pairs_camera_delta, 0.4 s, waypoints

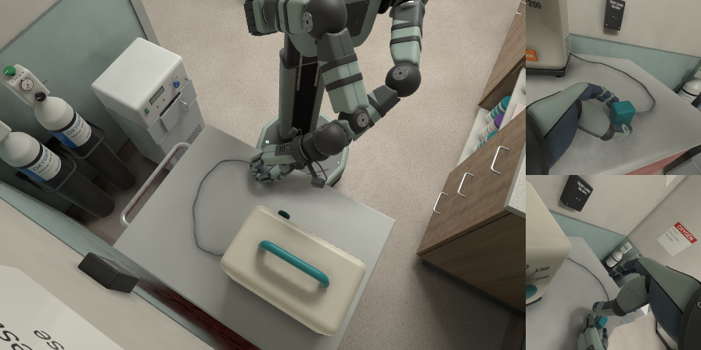R 11 -3 854, -23 49 84, -96 -24 -12, 52, tips 13 7 105, 20 71 105, 5 72 105, -8 34 56. L -12 -25 1065, -76 -13 64, 44 -83 35, 43, tips 13 -11 104, 20 -67 105, 5 -67 105, -9 -34 55. Camera 1910, -3 -41 -91

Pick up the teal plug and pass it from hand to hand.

R: position x=+0 y=+0 z=+0 grip=-1 thumb thumb_x=+0 thumb_y=+0 thumb_z=+0 index index_x=+0 index_y=+0 index_z=+0 middle middle_x=+0 middle_y=+0 middle_z=+0 ring ring_x=+0 ring_y=+0 ring_z=+0 | L: position x=+0 y=+0 z=+0 grip=-26 thumb thumb_x=+0 thumb_y=-14 thumb_z=+0 index index_x=+0 index_y=+14 index_z=+0 middle middle_x=+0 middle_y=+14 middle_z=+0 ring ring_x=+0 ring_y=+0 ring_z=+0
